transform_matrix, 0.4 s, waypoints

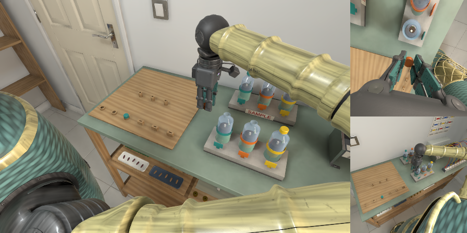R 574 -204 198, 1 0 -100, -99 -14 -1, 21. Camera 120 -429 627, 56 45 -70, 59 -81 -5
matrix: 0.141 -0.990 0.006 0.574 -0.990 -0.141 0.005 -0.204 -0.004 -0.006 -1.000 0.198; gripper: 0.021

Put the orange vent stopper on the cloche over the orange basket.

matrix: 0.141 -0.990 0.003 0.598 -0.990 -0.141 -0.003 -0.301 0.004 -0.002 -1.000 0.209; gripper: 0.016
